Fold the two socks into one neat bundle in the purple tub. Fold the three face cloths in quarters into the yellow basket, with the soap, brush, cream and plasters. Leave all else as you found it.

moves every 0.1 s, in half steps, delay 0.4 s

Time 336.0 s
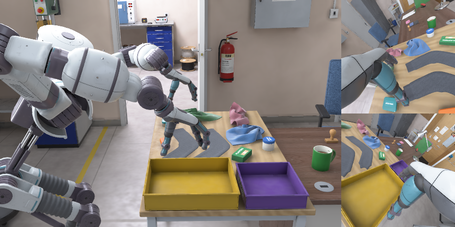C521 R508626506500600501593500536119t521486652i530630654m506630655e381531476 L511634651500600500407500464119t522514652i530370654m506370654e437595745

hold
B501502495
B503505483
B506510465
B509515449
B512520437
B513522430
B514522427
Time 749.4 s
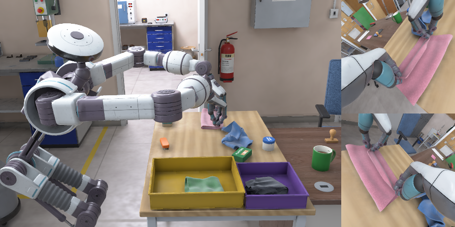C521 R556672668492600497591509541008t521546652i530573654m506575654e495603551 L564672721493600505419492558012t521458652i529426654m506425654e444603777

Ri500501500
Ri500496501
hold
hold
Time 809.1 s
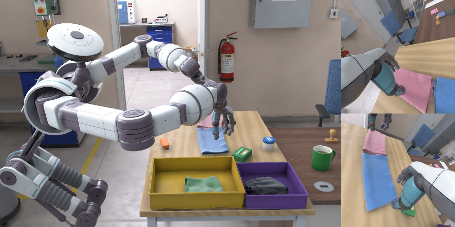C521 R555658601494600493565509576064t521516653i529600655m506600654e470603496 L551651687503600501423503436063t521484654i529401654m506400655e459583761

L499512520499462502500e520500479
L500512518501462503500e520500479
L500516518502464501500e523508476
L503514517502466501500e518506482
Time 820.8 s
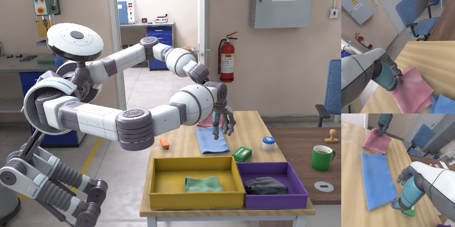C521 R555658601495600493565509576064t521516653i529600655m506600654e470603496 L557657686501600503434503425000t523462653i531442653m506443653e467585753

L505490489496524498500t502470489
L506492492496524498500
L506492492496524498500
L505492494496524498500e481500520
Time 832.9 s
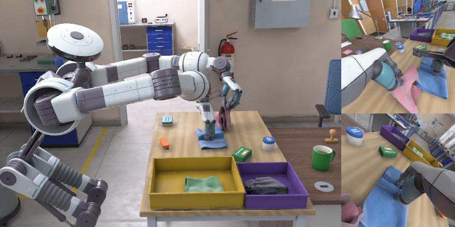C521 R544675630500600498505498400010t521537654i530568656m506568655e494586564 L574652670474592469427503569000t524462653i531442654m506445651e469608755

Rt501510498i499491498m500497498
Rt502520495i499483495m500495496
Rt503530490i499478491m501492494
Rt503530490i499479491m501491495
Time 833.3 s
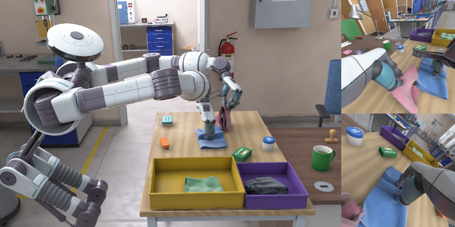C521 R544675630500600497505497400009t521536653i530568655m506564656e494586564 L574653670474592469427503569000t524462653i531442654m506445651e469608755

Rm501491496
hold
R499508502t504529490i500479491m501490496
hold
R499506502t504530490i500478491m500490495
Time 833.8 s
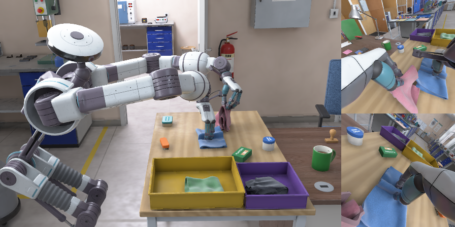C521 R544675631500600497505497400003t521540653i528563655m506564654e494586564 L574653670474592469427503569000t524462653i531442654m506445651e469608755

R501500503501498498500m500489495
R502492505500494496500t503531489
R501480507500490496500
R500470509500488496500t504532489m501490495
R500464509501486494500
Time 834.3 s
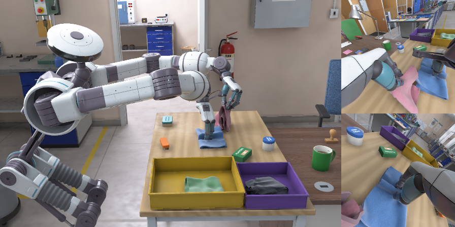C521 R543675631500600497506497400003t521539653i530562655m506563655e494586564 L574652670474592469427503569000t524462653i531442654m506445651e469608755

R499464511502484492500e492468494
R501466512502482492500e491468491
R501472512504480493500e490468488 L500498500
R499474511504478493500e490472484
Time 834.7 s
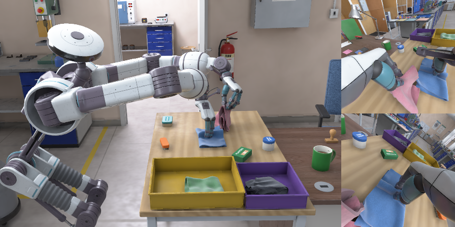C521 R544670632504600498514497401003t521539654i529562654m506562655e493582563 L574653671474591469427503569000t524462653i531442654m506445651e469608755

R502474510504478493500t503533488e492480480
R502476510504478493500e493482483 L498498499
R502478510504478493500 L498498499501500498500
R499480511505478491500
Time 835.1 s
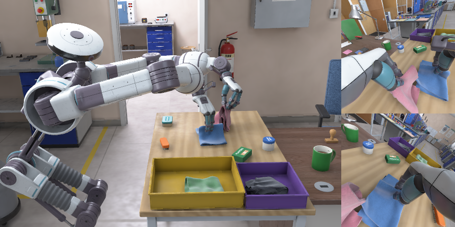C521 R544664635510600501527498404002t522538654i529562655m506561655e491575561 L574653670474591469427503569000t524462653i531442654m506445651e469608755

R501482512504476493500 L500498500501500498500
R504484509504476493500 L500498500504500497500
R506486510505478494500 L501498498506500496500
R505488512505478494500m500491495 L499498497509500496500
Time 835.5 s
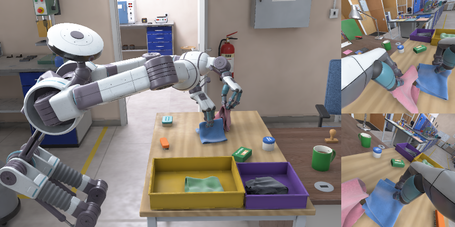C521 R545659637514599505542499409002t523538654i529562655m506561654e489572557 L574652670475592469427503569000t524462653i531442654m506445651e469608755

R505488512505478496500e492488480 L499498497510500494500
R505488512505476496500 L498498499510500494500
R505486512506476496500 L500498500508500493500
R505486507507476495500m502492496 L499498497507502495500
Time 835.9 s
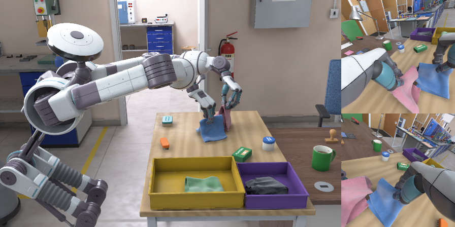C521 R546656639517598510554499416002t523538654i529562655m506560654e488570553 L574652670477593472427502569000t524462653i531442654m506445652e469606755

R504484502506480496500 L499498497507502495500
R500480500 L499492497
R498474499 L498486499503502499500
R497470501501500498500e492480498 L498478499e502482496
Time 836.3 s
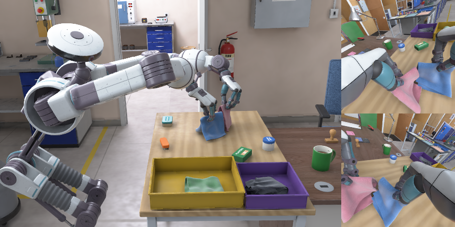C521 R547654642517597516567500426002t523538654i529562655m504559654e486569548 L574652670481596478427501569000t524462653i531442654m506445652e468604756

R497466501501502498500 L498470499
R496462500 L497460496500502500500
R495458497500502500500 L496456495
R495452497 L496450494500502500500
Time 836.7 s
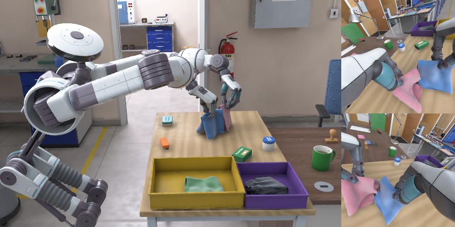C521 R547649642518597519572500431002t524538654i529562655m505559654e485567545 L574649670482597481428500570000t524462653i531442654m506445652e468602756

R495452497500502500500e487474498 L496448494
R493456496e487472500 L496448494500502500500
R495458497 L496452495
R495466497499500502500 L497462496e504476493
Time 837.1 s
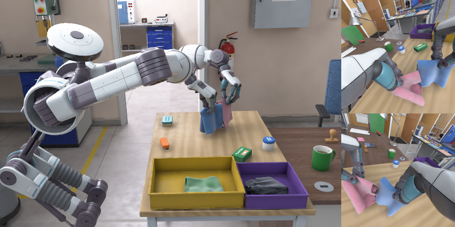C521 R546641642519596519571500430002t524538654i529562654m505559654e483563544 L573642669482597481429501570000t524462653i531442654m506445652e469599755

R497476496 L499474497501502503500
R498488499
L498498499
L500500500
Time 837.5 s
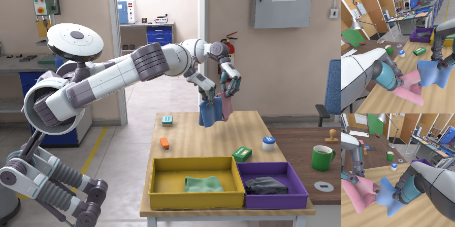C521 R545632641518597518570500429002t524538654i529562654m505559654e481558543 L572631668482597481429501571000t524462653i531442654m506445652e469594754

hold
hold
hold
hold
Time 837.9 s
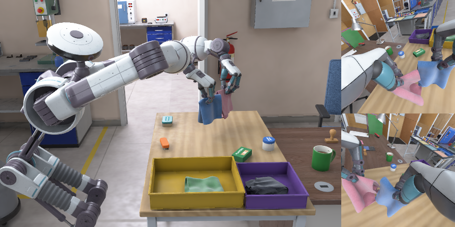C521 R544630641518597518570500429002t524538654i529562654m505559654e480557543 L572630668481596482430500571000t524462653i531442654m506445652e469593753

hold
hold
hold
hold
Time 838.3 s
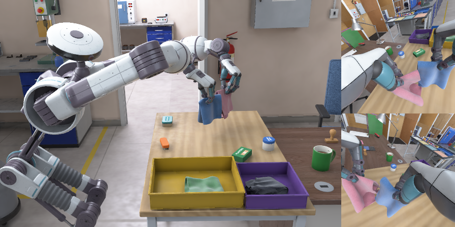C521 R544630641518597518570500429002t524538654i529562654m505559654e480557543 L572629668481596482430500571000t524462653i531442654m506445652e469593753

hold
hold
hold
hold
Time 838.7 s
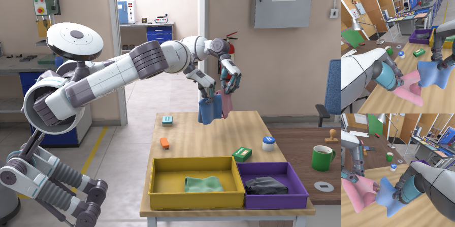C521 R544630641518597518570500429002t524538654i529562654m505559654e480557543 L572629668481596482430500571000t524462653i531442654m506445652e469593753

hold
hold
hold
hold
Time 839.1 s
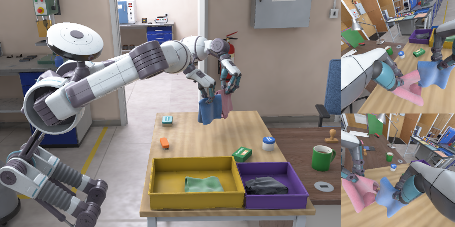C521 R544630641518597518570500429002t524538654i529562654m505559654e480557543 L572629668481596482430500571000t524462653i531442654m506445652e469593753

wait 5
B500500499
B500503494
B499508485
B499514474
B499520464
B499524455
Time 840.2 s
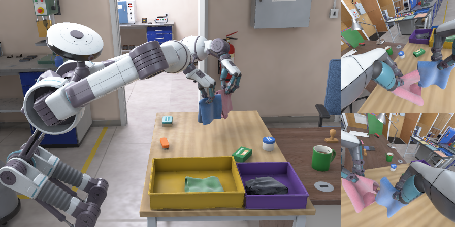C521 R544630641518597518570500429002t524538654i529562654m505559654e480557543 L572629668481596482430500572000t524462653i531442654m506445652e470593753

B499529447
B499532440
B499535434
B499537430
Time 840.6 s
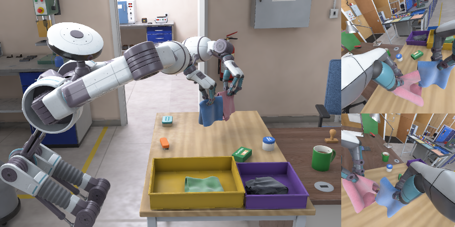C521 R545630632520597517564500423002t523538654i529562655m505559654e471557538 L575629656479596483436500577000t524462653i531442654m506445652e481593749

B499539428
L500500500499500497500 B499539427
B499538427
B499537430
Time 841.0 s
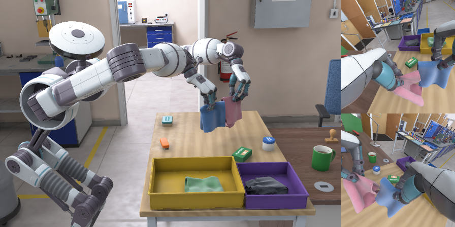C521 R543630609523597513548500412002t523538654i529562655m505559654e454557532 L577629627476596488453500588000t524462653i531442654m506445652e502593737

B499535434
B499532440
B499529446
R500500500498502499500 B499525454
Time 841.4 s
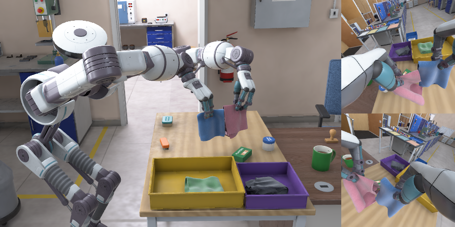C521 R537630588524597508531500405001t522538654i529562654m505560654e433557529 L574629600476597492469500595000t524462653i531442654m506445652e522593720

B499520463
B499514474
B499508484
hold
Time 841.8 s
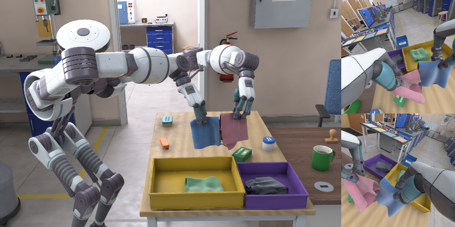C521 R528630569526597504513500401001t521539654i529562654m505560654e418557530 L566629574474597496487500599000t524462653i531442654m506446652e535593705

hold
hold
hold
hold
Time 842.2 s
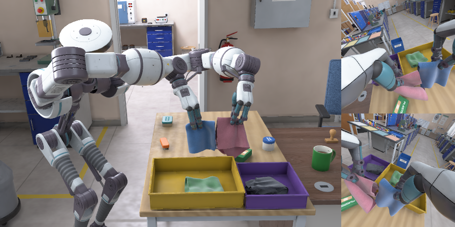C521 R524630564526597502507500400001t521539654i529562654m505560654e412557531 L563629567474597498492500600000t524462653i531442654m506446652e539593699

hold
hold
hold
hold
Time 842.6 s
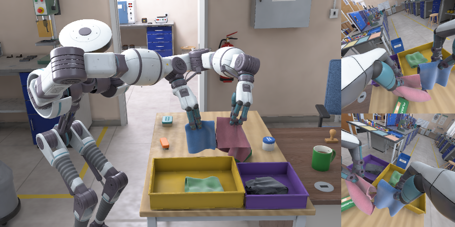C521 R524630564526597502507500400001t521539654i529562654m505560654e412557531 L563629567474597498492500600000t524462653i531442654m506446652e539593699

hold
hold
hold
hold
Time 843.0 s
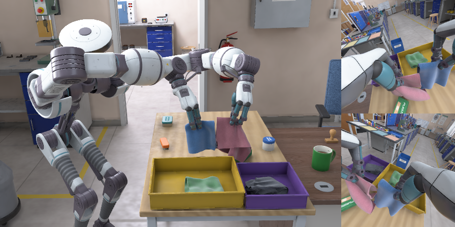C521 R524630564526597502507500400001t521539654i529562654m505560654e412557531 L563629567474597498492500600000t524462653i531442654m506446652e539593699

hold
hold
hold
hold
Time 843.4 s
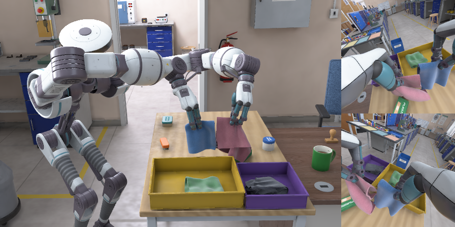C521 R524630564526597502507500400001t521539654i529562654m505560654e412557531 L563629567474597498492500600000t524462653i531442654m506446652e539593699

hold
hold
hold
hold
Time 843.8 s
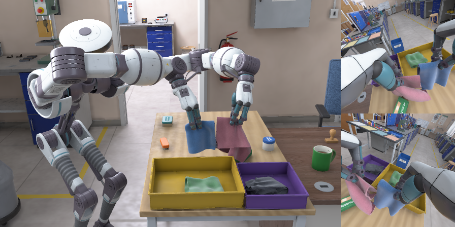C521 R524630564526597502507500400001t521539654i529562654m505560654e412557531 L563629567474597498492500600000t524462653i531442654m506446652e539593699

R499498506500498500500 L498498508500498500500
R498498513 L498498517
R495496522500496500500 L496496529500496500500
R494494529500494500500 L496496538500494500500
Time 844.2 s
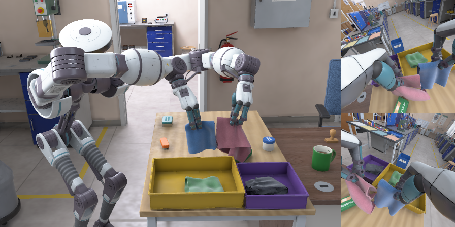C521 R524630564526597502507500400001t521539654i529562654m505560654e412557531 L563629567474597498492500600000t524462653i531442654m506446652e539593699

R494494533500492500500e505512496 L495496545500492500500
R494494538500490500500e507526490 L493498548500492500500
R494496538500490500500e508522493 L491498549500492500500
R493498537500490500500 L492498552502492501500
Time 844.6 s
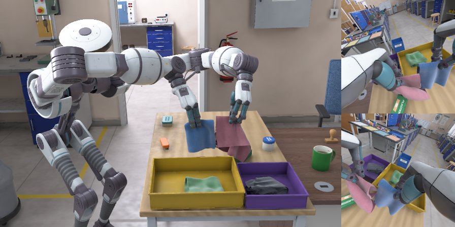C521 R524630568526597502510500401001t521539654i529562654m505560654e413556531 L562629572475597497489500599000t524462653i531442654m506446652e539593705

R494496538500492500500 L492496552502490501500
R493496539500490500500 L491498554499490502500
R493496539500490500500 L490498551499492502500e487496556
R493498537500490500500 L490500551502492501500e486494554
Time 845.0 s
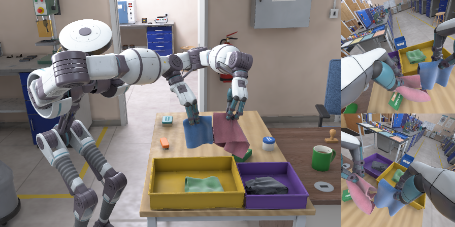C521 R522629576526597504518500402001t521539654i529562654m505560654e414560530 L561628583475597495482500598000t524462653i531442654m506446652e537593717

R493498537502490501500 L489498548502492501500
R493498535502490501500 L491500549500490500500
R493498535500492500500e504490509 L491498549500490500500
R493500537500492500500 L488500550502492501500
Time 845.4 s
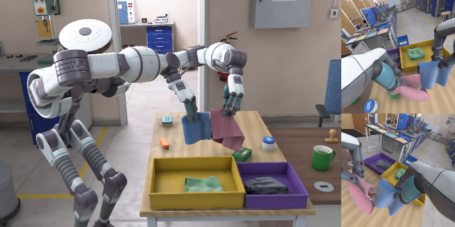C521 R521628584525597506524499403001t521539654i529562654m505560654e416559532 L559628592475597494476500597000t524462653i531442654m506445652e535593729

R492500538500490500500 L487500552502492501500
R493500537502490501500 L488500550500490500500
R493502537502490501500 L488498550500490500500
R493502537500488500500 L486500554500490500500
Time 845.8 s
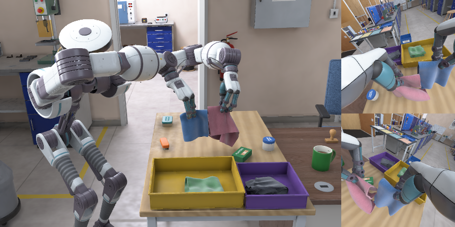C521 R519628592525597508531500405001t522539654i529562654m505560654e417558533 L556628604475597492469500595000t524462653i531442654m506445652e532594739

R491504540500488500500 L484500557501490503500
R490506542500488500500 L482502562501488503500
R491512545500488500500e518518505 L481502564500488500500e467508564
R491516545500488500500e523536498 L479504563500488500500
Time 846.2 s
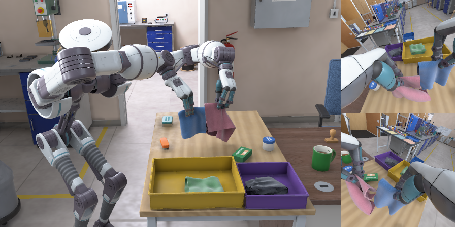C521 R518628600524597510538500408001t522539654i529562654m505560654e419558535 L553628614476597490462500593000t524462653i531442654m506445652e527597751

R491520540500488500500e521536497 L481504560500490500500
R493520537500488500500 L482506554502490501500
R494522530500488500500 L485506546502488501500
R494522526502488501500 L488506537502488501500
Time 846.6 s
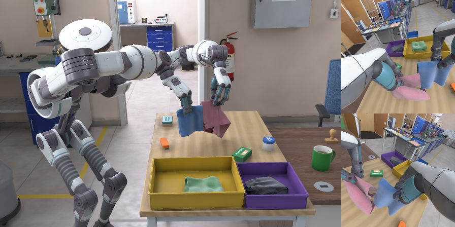C521 R516631609523597512545500411001t522539654i529561654m505559654e422561535 L549629627477597488454501589000t523462653i531442654m506445652e520599763

R497524514502488501500 L494508521500490500500
R501524503500490500500 L499508506500492500500
R510530485 L510514489
R519534472e496516489 L522518480
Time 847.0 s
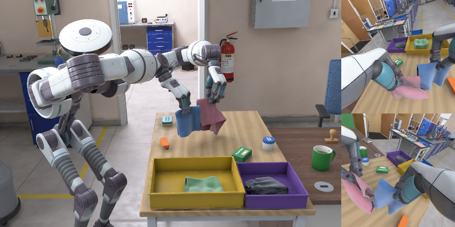C521 R514635615522597514553500415001t523538654i529561654m505559654e425565536 L547630636478597486447500585000t523462653i531442654m506445652e514602773

R526534462499500502500 L528520472
R527530460 L526516471500498500500
R527526460499500502500 L524510474500496500500
R524520461498500504500 L523506478500496500500
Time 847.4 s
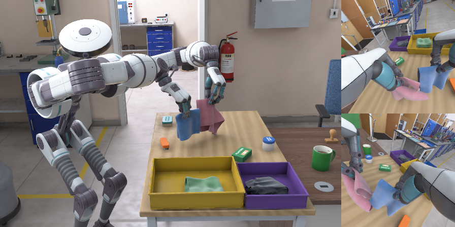C521 R516641613521597514555500417001t523538654i529561654m505559654e425569534 L549632635478597486445500583000t523462653i531442654m506445652e515603772

R524516461e496510494 L522506480499494502500
R527516460496500503500e497504496 L521508481
R528518458496500503500 L521506481498494499500
R527518460 L520506483498494499500
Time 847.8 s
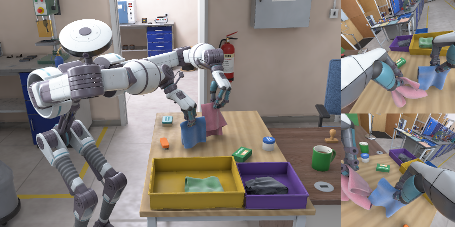C521 R522646604519597513555500417001t523538654i529561654m505559654e424573532 L554635629478596485443500582000t523462653i531442654m506445652e518602767

R526520462496500503500 L518506487498492499500
R526520462 L516506490500492500500
R525522464495500502500e504510500 L517508493500490500500
R524524461495500502500e505506503 L515510492500490500500
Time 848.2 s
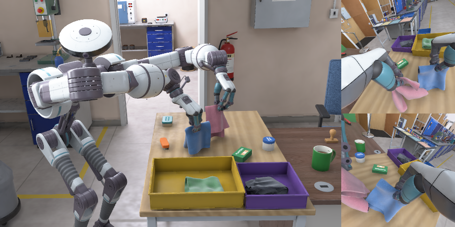C521 R527650596517598511555500417001t523538654i529561654m505559654e424575530 L558636625478596484440500580000t523461653i531442654m506445652e521601764

R524526465493500501500 L514510494498490499500e500492496
R523528467493500501500 L513508497500490500500e500492500
R522530471492500503500 L511504501501488498500
R519534472494500504500 L508506502501486498500
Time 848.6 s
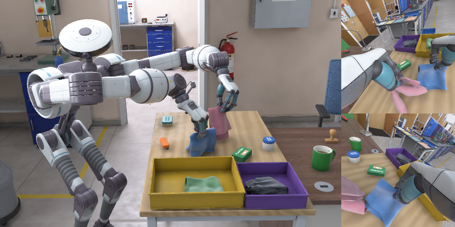C521 R533655587514599508555499416001t523538654i529561654m505559654e425577530 L562638623479596482434500576000t523461653i531442654m506444652e522601762

R517538475492500503500 L509506505502486496500
R516538477493500501500 L507504508502488496500
R514538480493500501500 L506502510504488497500
R513536484493500501500e513510509 L505502512503490499500
